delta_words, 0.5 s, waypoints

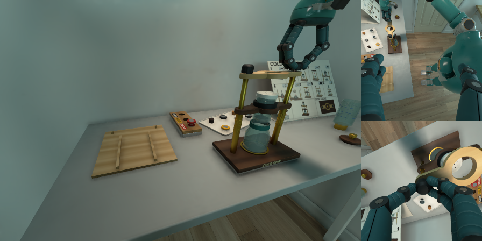R 310 21 417, 0 100 0, -100 0 2, 16, tips 0 -17 144, 12 16 145, -12 16 146. L -125 -329 164, 69 72 -6, 9 -17 -98, 126, tips 0 75 145, 12 -74 147, -12 -74 147. Base. Head -9 24. Camera 1052, 0 41 91, 100 0 0

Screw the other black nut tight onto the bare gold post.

R up 1 near 2 tipaway 1 cw 62 close 15t500522489i500485494m500482492 L near 1 B500500500
